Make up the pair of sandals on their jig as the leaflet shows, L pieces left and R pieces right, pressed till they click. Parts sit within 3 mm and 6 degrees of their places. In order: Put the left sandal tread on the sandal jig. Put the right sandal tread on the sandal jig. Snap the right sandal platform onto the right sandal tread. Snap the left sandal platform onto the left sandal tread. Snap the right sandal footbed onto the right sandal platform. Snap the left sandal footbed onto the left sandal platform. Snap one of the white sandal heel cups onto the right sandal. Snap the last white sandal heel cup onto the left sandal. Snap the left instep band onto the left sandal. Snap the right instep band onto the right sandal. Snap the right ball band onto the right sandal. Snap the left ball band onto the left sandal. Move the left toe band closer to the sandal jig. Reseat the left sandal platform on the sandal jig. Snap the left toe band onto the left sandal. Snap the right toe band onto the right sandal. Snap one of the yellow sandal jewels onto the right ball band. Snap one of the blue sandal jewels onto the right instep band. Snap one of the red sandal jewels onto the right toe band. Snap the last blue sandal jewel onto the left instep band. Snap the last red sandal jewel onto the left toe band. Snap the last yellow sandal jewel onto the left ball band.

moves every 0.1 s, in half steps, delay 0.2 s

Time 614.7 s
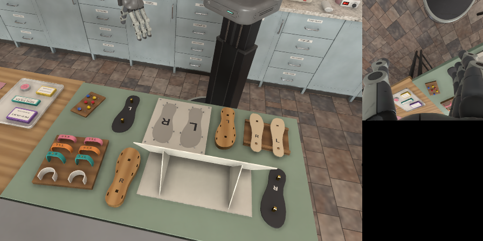C548 R452653540500600500568500427152t500408676i530590678m500590678r470590678e510505555

hold
B504500504
B516500513
B530501524
B542501534
R497502493 B551502540
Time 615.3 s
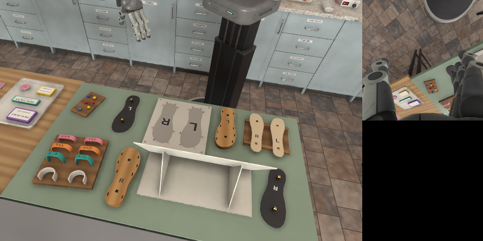C548 R450652534500600499570500429152t500408676i530590678m500590678r470590678e508505552

R500500498 B556502545
B556502545
B551502541
B542501534
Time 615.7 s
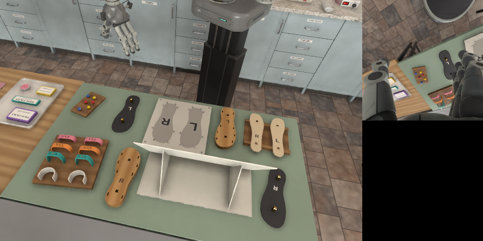C548 R438653495500600500580500440152t500408676i530590678m500590678r470590678e493505520

B530501524
B515500513
R501498506
hold
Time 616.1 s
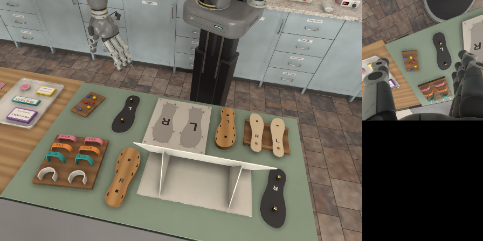C548 R434653474500600501584500446152t500408676i530590678m500590678r470590678e487505503

hold
hold
hold
hold
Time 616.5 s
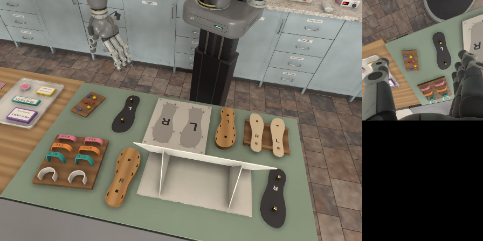C548 R434653475500600500584500446152t500408676i530590678m500590678r470590678e487505504

R502502500500502500500
R506516489500512500500
R515532479500526500500
R523546470500540500500
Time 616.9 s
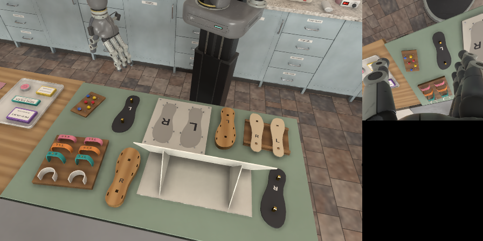C548 R434654474500600500582500442152t500408676i530590678m500590678r470590678e486506503

R526554463500548500500
R527560461500550500500
R527560461500550502500
R528560461500550502500
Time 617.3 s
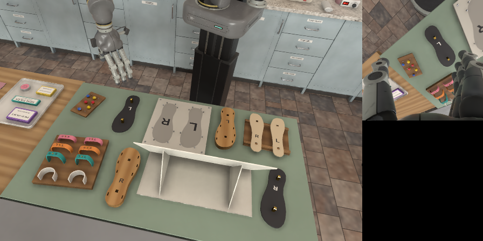C548 R440666467501600500557500418152t500408676i530590678m500590678r470590678e483512492

R530562461500552500500
R528564461500552500500
R527564461500550502500
R528564461500548502500
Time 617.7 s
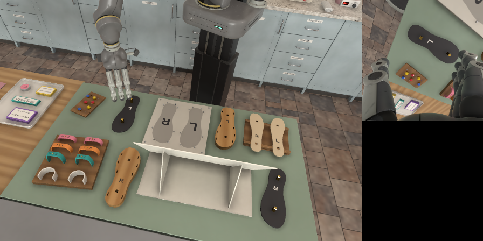C548 R445679459501600500524500403152t500408676i530590678m500590678r470590678e481518481

R526562464500544500500
R517550475498532500500
R511536486498518502500
R505518495500508502500
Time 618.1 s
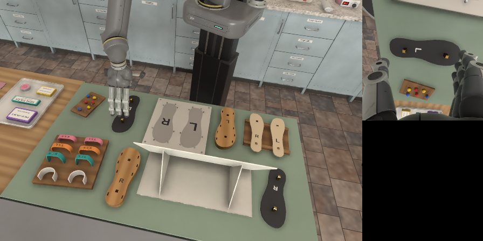C548 R451693450501600501488501401152t500408676i530590678m500590678r470590678e480530468

hold
hold
hold
R502522498
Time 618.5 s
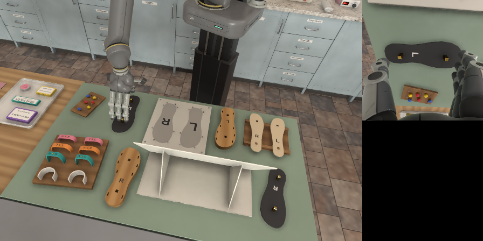C548 R452696449500600500482500402152t500408676i530590678m500590678r470590678e480534464

R503542496498498498500
R500542498
R500532500
R502518500
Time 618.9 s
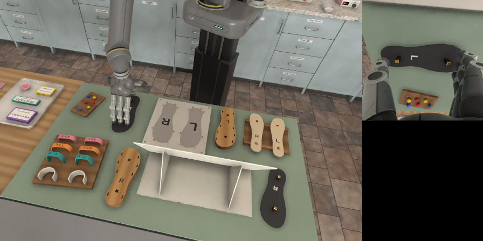C548 R452703449501600500483500401152t500408676i530590678m500590678r470590678e476539464

hold
hold
hold
Rt500504500i500496500m500496500r500496500
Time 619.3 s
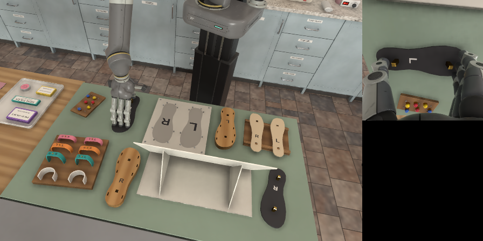C548 R452706449501600500483500401152t500408676i530590678m500590678r470590678e475541463

Rt500512500i500488500m500488500r500488500
hold
Rt500506500i500501500m500501500r500501500
Rt500500501i500503500m500502501r500503500
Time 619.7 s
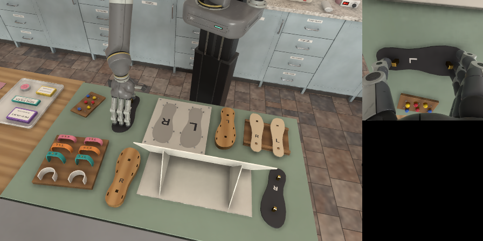C548 R452705449501600500483500401141t500417676i530580679m500581678r470580679e475541463

Rt500503502i500500501m500497502r500500501
Rt500508502i500494501m500493501r500494501
Rt500509502
Ri500496501m500494501r500496501
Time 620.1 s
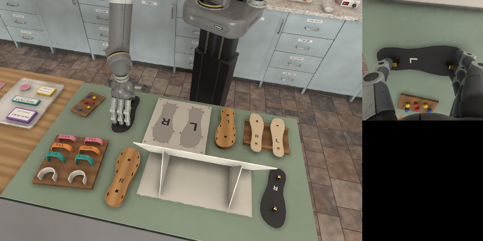C548 R452705449501600500483500401141t500418677i530581679m500582679r470581679e475541463

Ri500497500m500492501r500497500
Rm500491502
R500496500t500506501
R506480499t500507501i500499500m500490502r500499500
R517462495i500499500r500499500
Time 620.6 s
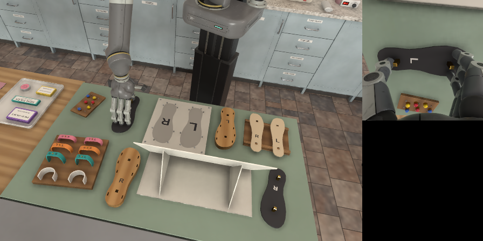C548 R452705449501600500483500401140t500420678i530576680m500583678r470576680e476541463

R550456486t500507501i500498500m500489502r500498500
R582460478
R604474472
R610484470502502500500t500508501i500499500m500488503r500499500
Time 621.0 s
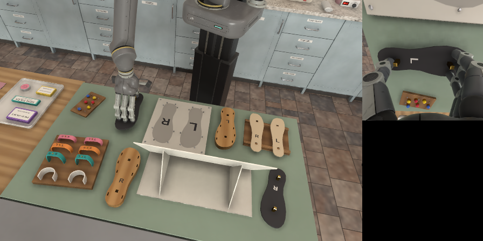C548 R463697446501600499483499401139t500420677i530574680m500583677r470574680e484532462

R612492470
R612498470500500500500
R612498470
R613498468t500508501i500499500m500487502r500499500
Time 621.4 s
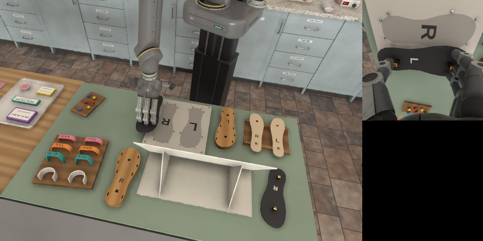C548 R488695439500600500482500402139t500421677i530573679m500583677r470573679e499528452

R613502468
R612504470
R606506473
R595510475
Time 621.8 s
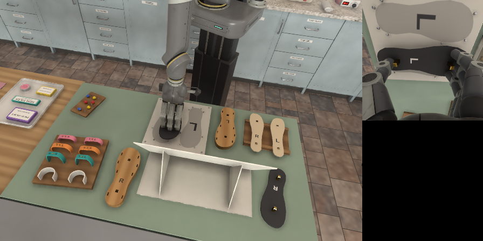C548 R513695432500600500482500402139t500421676i530573679m500583677r470573679e518528443

R571514482500502500500t500507502m500489503
R543514489i500501500r500501500
R518508493t500506501
Rm500488503
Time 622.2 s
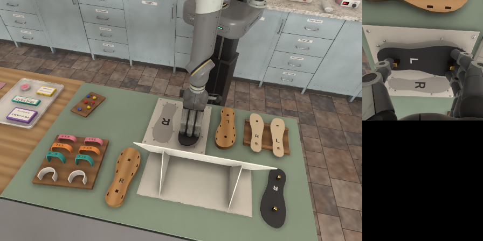C548 R529697428500600500481500402139t500420676i530573679m500583677r470573679e530530439

hold
hold
R501504506
R500506510
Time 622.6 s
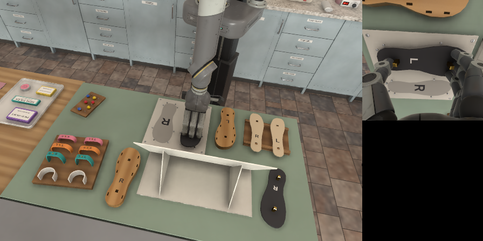C548 R530698428500600500481500402139t500420676i530573679m500582677r470573679e532531438

R500508512
R500508510
R501510506
R499512504
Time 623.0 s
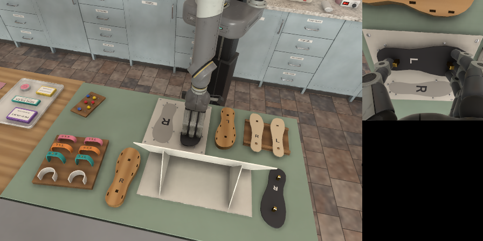C548 R530700430500600500481500402139t500420676i530573679m500582677r470573679e530532437

R500512502
R500510500
hold
hold
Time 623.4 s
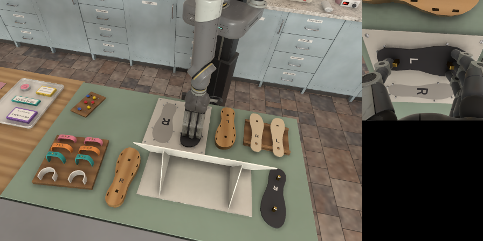C548 R530703430500600500481500402139t500420676i530573679m500582677r470573679e528535436

hold
R500500500t500504501m500494502
Rt500501500m500500501
Rt500498500i500502500m500501500r500502500
Rt500497500i500503500m500502500r500503500
R500500502t500495500i500505500m500503500r500505500
Rt500492500i500509500m500507500r500509500
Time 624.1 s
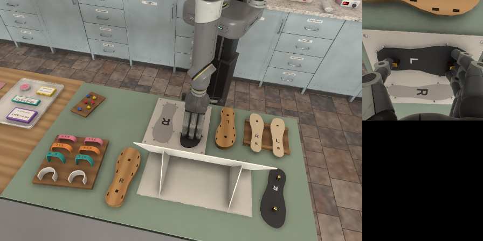C548 R530703430500600500481500402143t500418676i530575680m500585677r470575680e528535436

Rt500490500i500509500r500509500
Ri500510499m500503501r500510499
Ri500507499m500500501
Rm500499501r500504499
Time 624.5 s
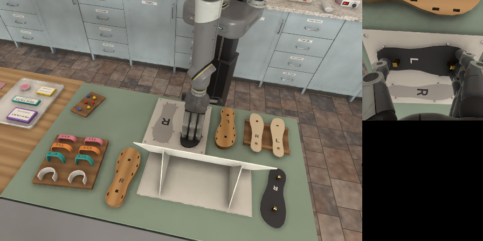C548 R530703430500600500481500402152t500408676i530586679m500592677r470586679e528535436

hold
hold
R500488500t500501500
R500468500
R514454511
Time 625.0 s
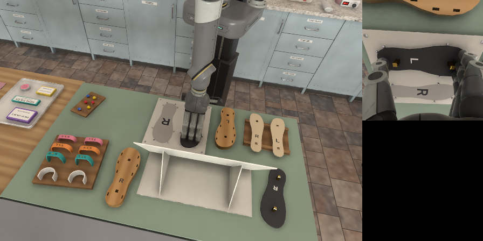C548 R530703430500600500481500402152t500407676i530591678m500591678r470590678e528535436

R543450529
R572458527
R593474503502500500500
R601488478502502500500
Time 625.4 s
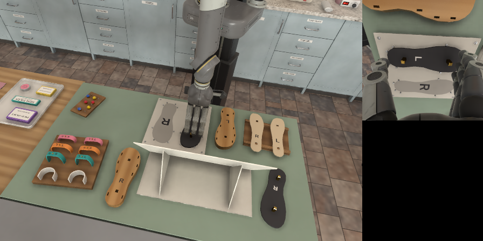C548 R536693434500600500481500402152t500408676i530591678m500591678r470590678e537524442

R594494458500504500500
R584496448500504500500
R584498440500504500500
R589498433500504500500
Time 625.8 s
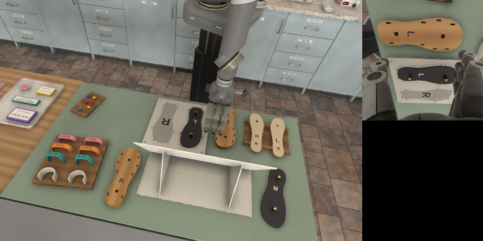C548 R555690430500600500479500402152t500408676i530591678m500591678r470590678e556523443

R590498429500504500500
R586498428500506500500
R584498430498506500500
R586498428498504500500
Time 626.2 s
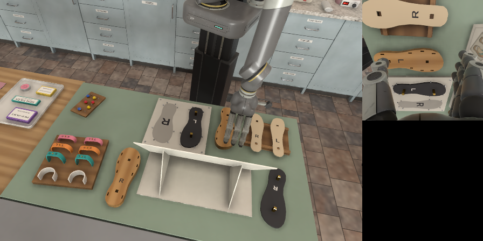C548 R577690413500600501475501403152t500408676i530591678m500591678r470590678e585530449

R586500428498504500500
R586500428498504500500
R586498428498504500500
R584498428498504500500
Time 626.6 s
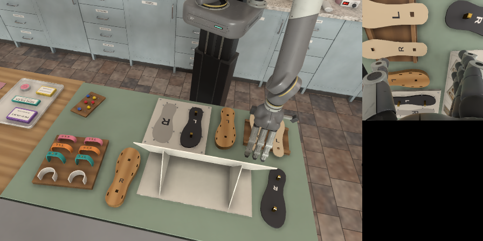C548 R597689397500600501471501404152t500408676i530591678m500591678r470590678e598539451

R581500425498506500500
R576500420498506500500
R561502414498504500500
R539504410498504498500
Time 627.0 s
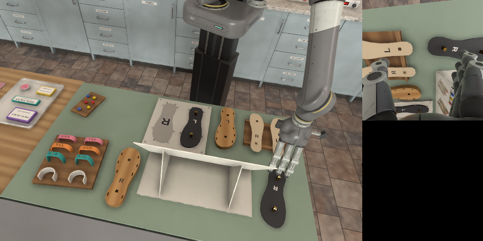C548 R615689380499600501467501406152t500408676i530591678m500591678r470590678e605554449

R493508413
R450512416
R427514428
R424518441
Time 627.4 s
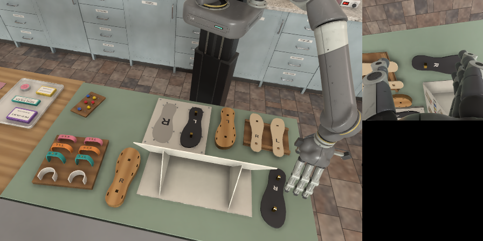C548 R620691361499600501465501406152t500408676i530591678m500591678r470590678e598570440

R445522462498502500500
R469524481
R489516494
hold
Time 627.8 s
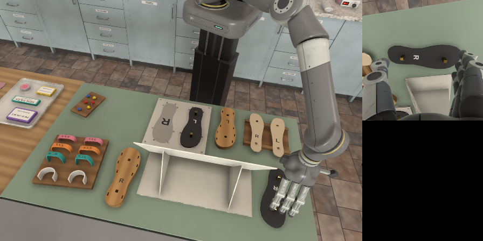C548 R607694350500600501464501407152t500408676i530591678m500591678r470590678e590577434

hold
hold
R497520505
R498538510498502500500
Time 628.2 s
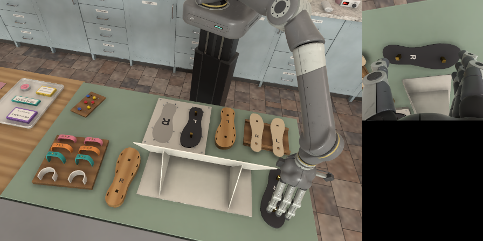C548 R605696349500600500464500407152t500408676i530591678m500591678r470590678e589579434

R498542508
R500532502
R500520502
hold
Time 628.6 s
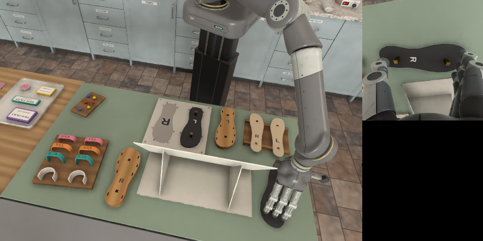C548 R605703350500600500463500407152t500408676i530591678m500591678r470590678e589582434

hold
hold
Rt500504500i500496500m500495500r500496500
Rt500512500i500488500m500487500r500488500
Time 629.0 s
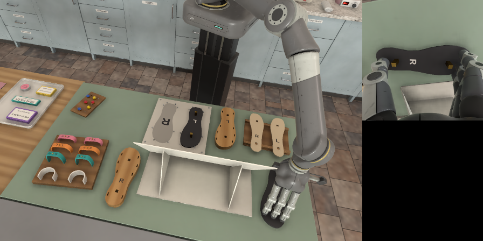C548 R605705351500600499463500407152t500408676i530591678m500591678r470590678e589584433

Rt500512500
Rt500507500i500498500m500498500r500498500
Rt500500501i500504500
Rt500502503i500502501m500497502r500502501
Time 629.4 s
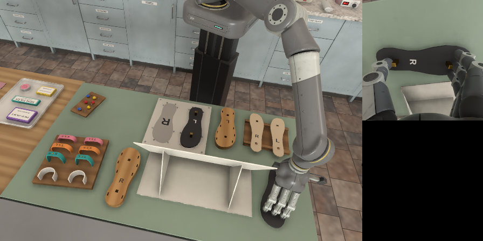C548 R605705351500600499463500407141t500418676i530580679m500582678r470579679e589584433

Rt500506503i500497501r500497501
Rt500509502i500494501m500494501r500495501
Rm500494501
hold
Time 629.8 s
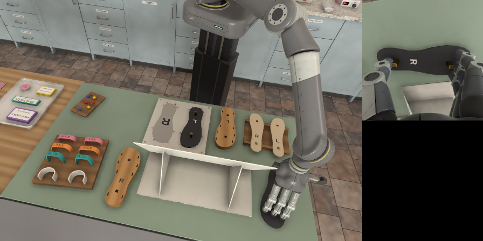C548 R605705351500600499463500407140t500419678i530580680m500583678r470579679e589584433

Rm500491502r500498500
R500496502i500499500m500490502r500498500
R504478503t500506501i500498500r500498500e509482504
R511456506m500490502e520462512
R530434521t500507501r500499500
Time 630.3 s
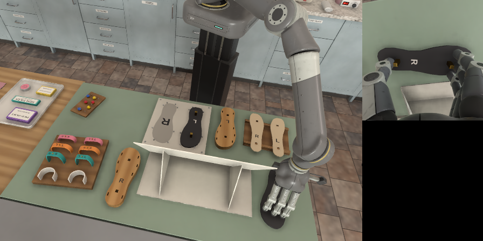C548 R605705351500600500463500407140t500420678i530577680m500583678r470576680e590582434

R550422535i500499500m500489502r500499500
R562418544
R566418548
R558418557502498500500t500508501i500499500m500488503r500499500
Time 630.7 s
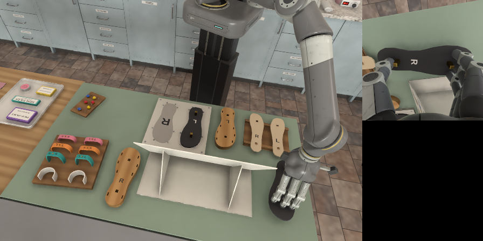C548 R613690356501600499463499407139t500420677i530575680m500583677r470575680e598566440

R542422564
R501438574502498500500
R460458584502496500500
R431474586502496500500e489416545
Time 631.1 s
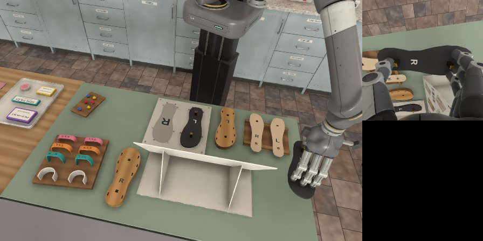C548 R624673369501600499464499407139t500421677i530574680m500583677r470574680e604547452

R418486581502496502500i500499500m500487503r500499500
R412494578502496502500
R409498575504496501500
R407500573504496501500
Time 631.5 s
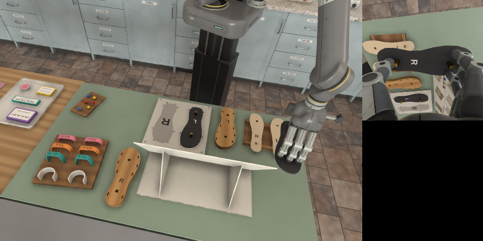C548 R609668387501600498467498406139t500421677i530574680m500583677r470573680e599529461

R408498571502494502500
R409498573
R409500573502496500500
R409500573502496500500e448464504
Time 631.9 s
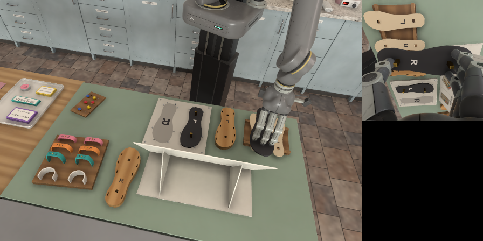C548 R588668404500600499471499404139t500421677i530574680m500583677r470573680e588517463

R408500571502496500500e448466504
R410500571502496500500e438470502
R410500571502496502500e431472500
R410498571502496502500e425474499
